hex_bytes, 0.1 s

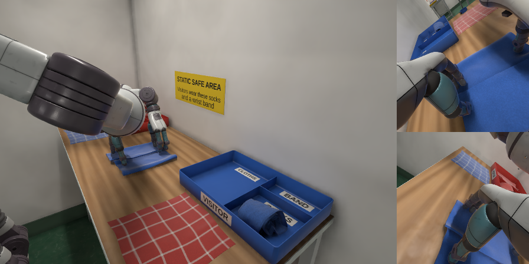R -357 453 873, -2 100 3, -59 -4 81, 112, tips 21 -9 153, 30 123 155, 6 124 155. L -195 445 960, 0 100 -1, -59 0 81, 44, tips 21 -26 153, 30 -90 155, 6 -91 154. Base. Camera 477, 0 36 93, 100 -1 0

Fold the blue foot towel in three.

7FC7F77C28138058002F98048748108007B180D8007D68008017F17D1800800800A03800800800800800800800800800800800800
